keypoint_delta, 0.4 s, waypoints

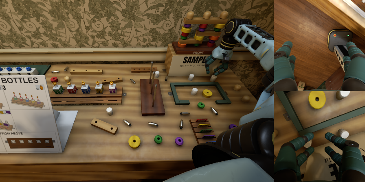R 409 425 539, -4 100 -3, -95 -3 32, 23, tips 19 -20 131, 19 20 131, -19 20 131, -19 -20 131. L -488 276 -45, 0 100 0, 86 0 51, 112, tips 19 66 131, 19 -66 131, -19 -66 131, -19 66 131. Base. Head -30 48. Camera 518, 0 74 67, 100 0 0

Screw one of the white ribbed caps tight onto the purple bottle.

R547532516512498539507500510m500500500r500500500 L500500500500500500500500500 B500500500
